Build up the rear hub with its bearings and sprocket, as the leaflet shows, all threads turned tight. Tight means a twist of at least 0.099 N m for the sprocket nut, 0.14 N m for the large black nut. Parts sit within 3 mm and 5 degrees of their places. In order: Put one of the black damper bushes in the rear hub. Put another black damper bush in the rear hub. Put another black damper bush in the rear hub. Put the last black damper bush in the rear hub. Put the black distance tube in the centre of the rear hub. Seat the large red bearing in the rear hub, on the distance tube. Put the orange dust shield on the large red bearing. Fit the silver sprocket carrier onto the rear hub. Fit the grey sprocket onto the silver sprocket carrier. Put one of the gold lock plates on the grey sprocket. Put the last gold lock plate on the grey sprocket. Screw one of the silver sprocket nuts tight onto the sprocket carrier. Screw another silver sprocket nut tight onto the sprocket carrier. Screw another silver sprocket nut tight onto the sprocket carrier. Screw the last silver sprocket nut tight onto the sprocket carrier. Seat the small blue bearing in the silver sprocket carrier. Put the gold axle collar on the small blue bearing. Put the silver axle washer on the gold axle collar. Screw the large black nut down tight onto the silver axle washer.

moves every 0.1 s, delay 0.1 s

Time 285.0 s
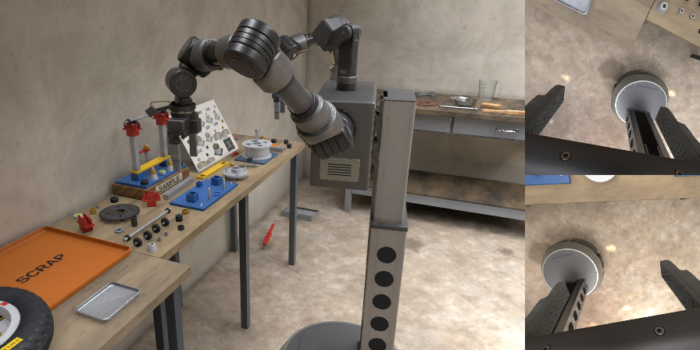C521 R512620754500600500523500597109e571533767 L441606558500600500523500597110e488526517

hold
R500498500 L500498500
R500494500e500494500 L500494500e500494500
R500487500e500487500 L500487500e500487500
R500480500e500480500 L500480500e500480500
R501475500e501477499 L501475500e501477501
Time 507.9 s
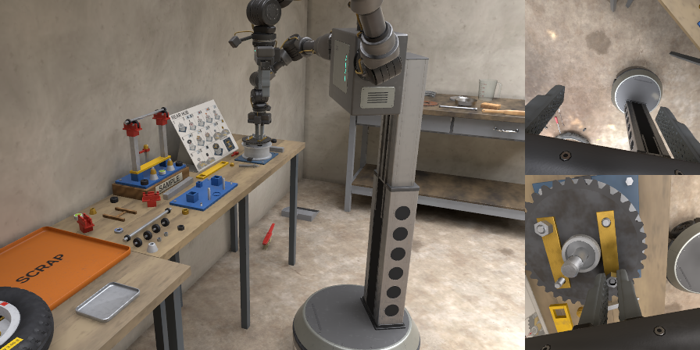C521 R489668831500600500592500462012e533557843 L495564592500600500491500600110e552485568

R500500500500559500500
R500500500500560500500
R500500500500560500500
R500500500500559500500
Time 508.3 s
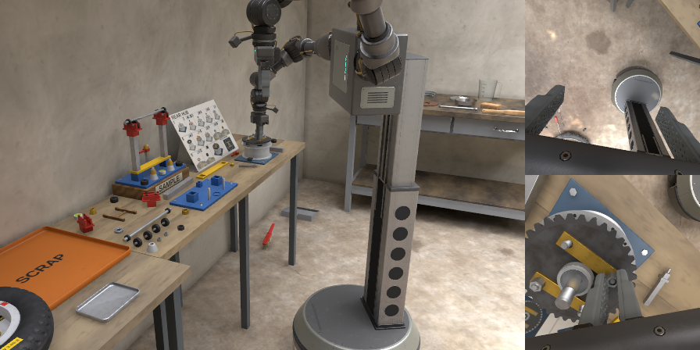C521 R489668831500600500538500408012e535559844 L495564592500600500491500600110e552485568

R500500500500559500500e500501500
R500500500500560500500
R500500500500559499500
R500500500500559500500
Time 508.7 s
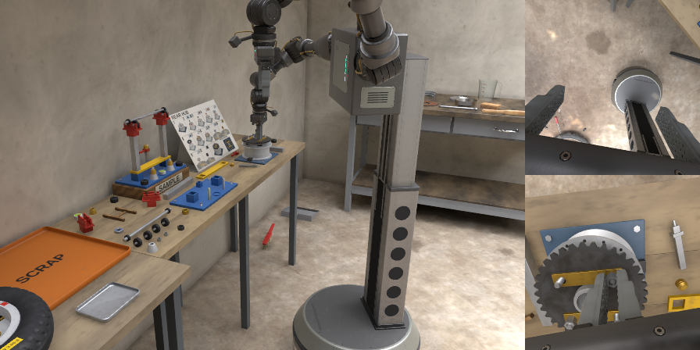C521 R489668831500600500461500408012e535560844 L495564592500600500491500600110e552485568

R500500500500559500500
R500500500500559500500
R500500500500559500500
R500500500500560500500e500501500
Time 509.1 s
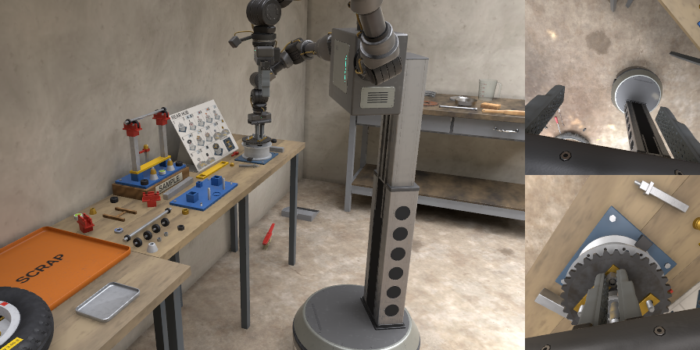C521 R489668831500600500408500462012e536561844 L495564592500600500491500600110e552485568

R500500500500560500500
R500500500500560500500
R500500500500560500500
R500500500500559500500
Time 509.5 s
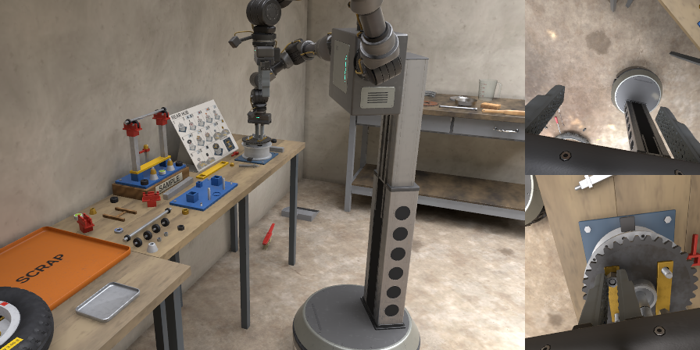C521 R489668831500600500408500540012e537562844 L494564592500600500491500600110e552485568

R500500500500558500500
R500500500500559500500e501501500
R500500500500559500500
R500500500500560500500
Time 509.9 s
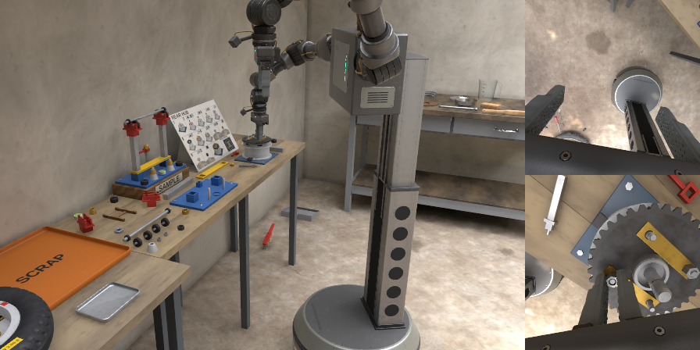C521 R489668831500600500463500593012e537563844 L495564592500600500491500600110e552485568

R500500500500559500500
R500500500500559500500
R500500500500560500500
R500500500500559500500e500500500
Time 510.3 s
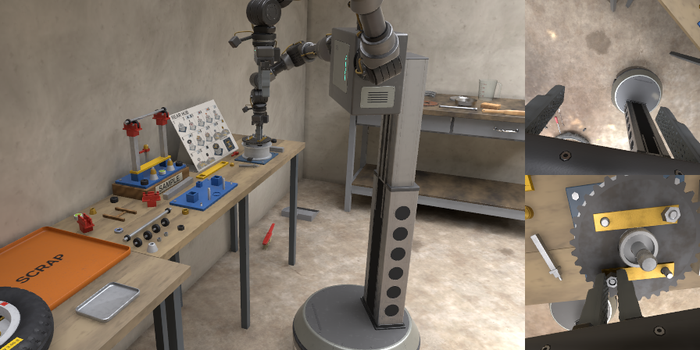C521 R489668831500600500540500592012e538564844 L495564592500600500491500600110e552485568

R500500500500548500500
R500500500500527500500
hold
hold
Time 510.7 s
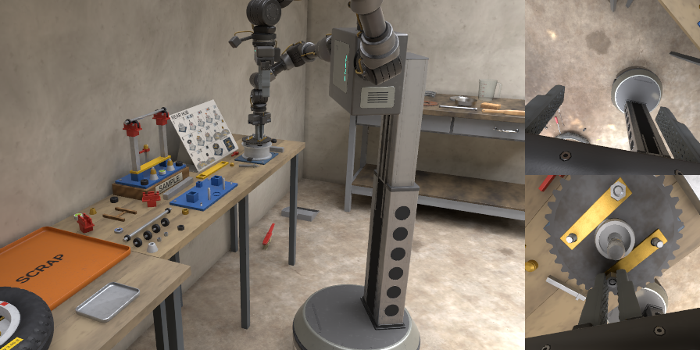C521 R489668831500600500581500559012e538565844 L495564592500600500491500600110e552485568

hold
R500500500500500500510
R500500500500500500508
hold
hold
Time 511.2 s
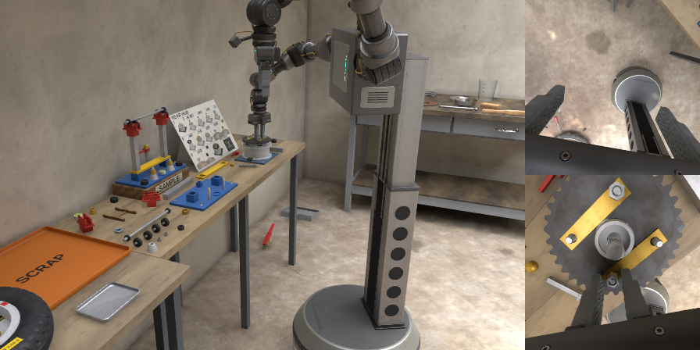C521 R489668831500600500581500558022e538565844 L495564592500600500491500600110e552485568

R500500500500488500500
R500500499500466500500
R500500499500449500500
R501500500500441500500
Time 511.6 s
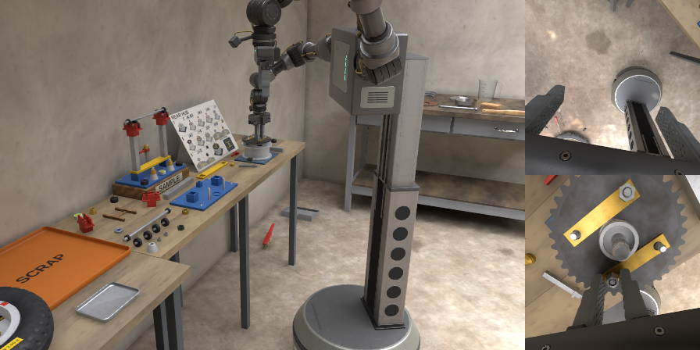C521 R489669831500600500569500572020e538565844 L495564592500600500491500600110e552485568

R501500500500440500500
R500500500500440500500e499495500
R499499500500440500500
R499499500500439500500
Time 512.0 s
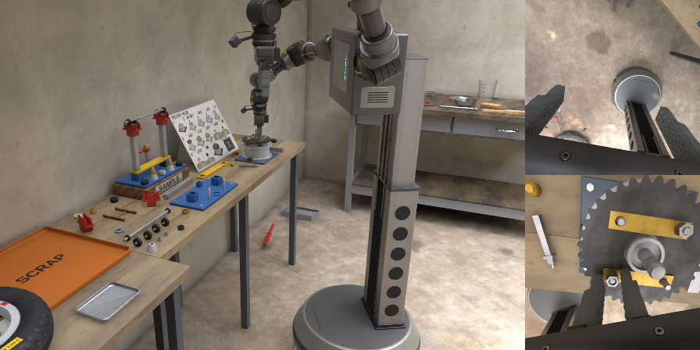C521 R489669831500600500498500600020e538564844 L495564592500600500491500600110e552485568

R500500500500439500500
R501500500500439500500
R501500500500440500500
R500500500500440500500e496496499
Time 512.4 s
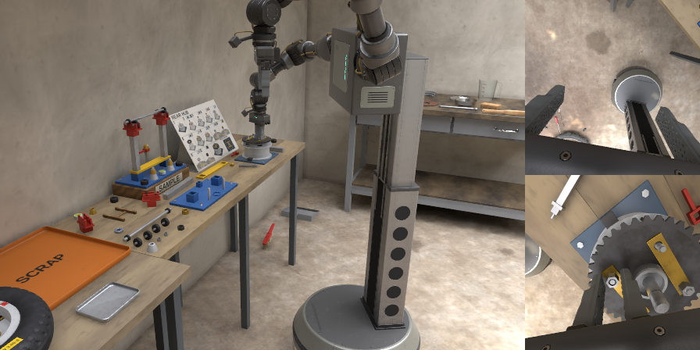C521 R489669831500600500426500567020e537563844 L494564592500600500491500600110e552485568

R500500500500440500500
R499499500500440500500
R500500500500439500500
R500500500500440500500
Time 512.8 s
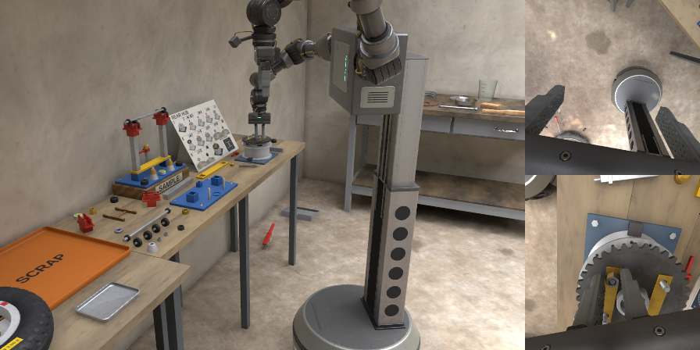C521 R489668831500600500400500494020e536562844 L494564592500600500491500600110e552485568

R501500500500439500500e496495499
R501500500500439500500
R500499499500439500500
R500500500500440500500
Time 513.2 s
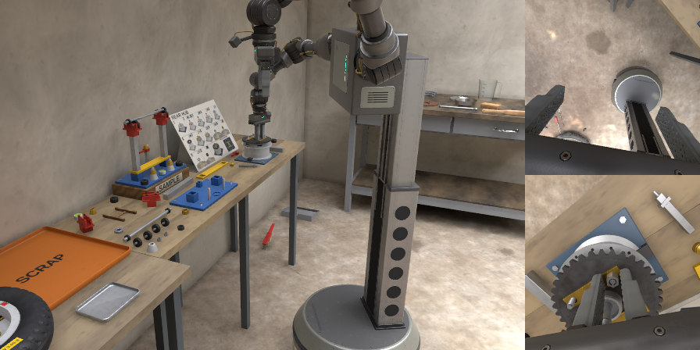C521 R489668831500600500435500424020e535560844 L495564592500600500491500600110e552485568

R499500500499440500500
R500500500499440500500
R501500500500440500500
R500500500500439501500e499494500
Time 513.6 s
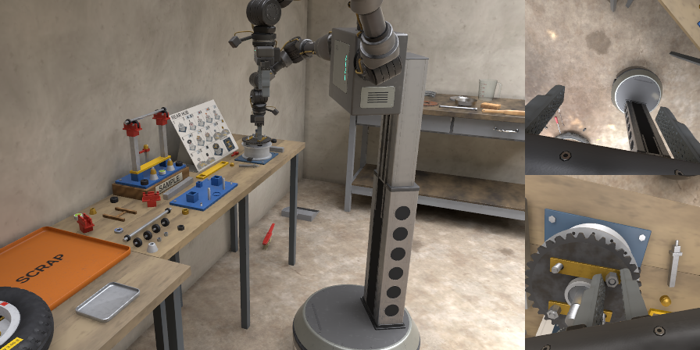C521 R489669831501600500510500401020e534560844 L494564592500600500491500600110e552485568

R500500500500440501500
R500499500500440500500
R500499500500451500500
R500500500500473500500
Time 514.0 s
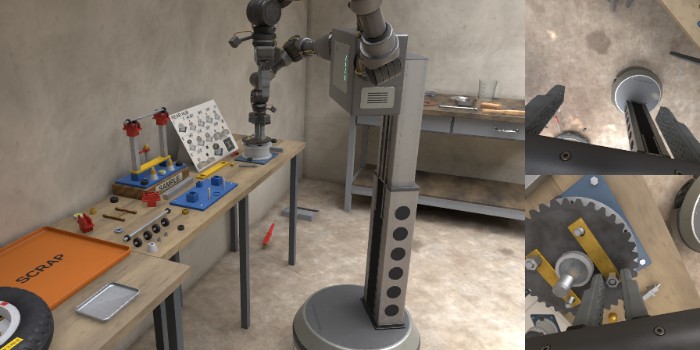C521 R489669831500600500579500439020e534558843 L495564592500600500491500600110e552485568

hold
hold
R501500500500500500480
hold
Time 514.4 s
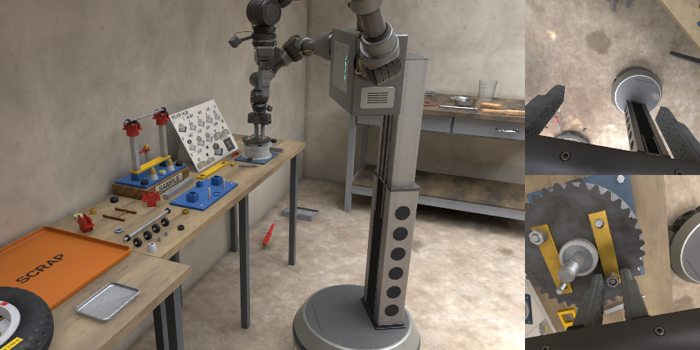C521 R489669831500600500591500459020e533558843 L495564592500600500491500600110e552485568

hold
hold
R500500500500512500500
R500500500500534500500
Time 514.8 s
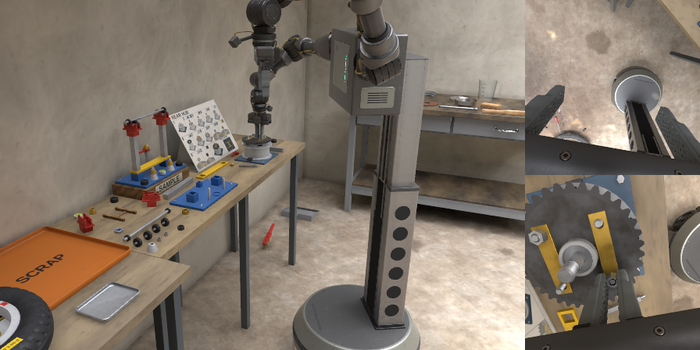C521 R489669831500600500591500459012e534558843 L494564592500600500491500600110e552485568

R500500500500552500500
R500500500500559500500e501501500
R500500500500560500500
R500500500500560500500
